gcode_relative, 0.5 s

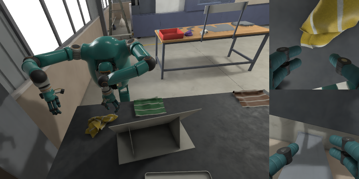R 512 -259 165, 3 1 -100, 95 30 3, 50, tips 0 -34 145, 12 33 146, -12 33 146. L 453 56 66, 0 2 -100, -37 -93 -2, 45, tips 0 34 145, 12 -28 146, -12 -29 146. Base. Camera 1106 248 720, -79 -3 -61, 3 100 -9

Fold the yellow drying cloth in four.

T1 G91 G1 X0.0 Y0.0 Z0.0 A0.0 B0.0 C0.0 S49.8
T2 G91 G1 X4.3 Y-1.4 Z-17.8 A0.0 B0.0 C0.5 S44.0
T2 M100 (thumb) 0.0 0.0 0.1
T2 M100 (index) 0.0 -2.5 0.1
T2 M100 (middle) 0.0 -2.4 0.1
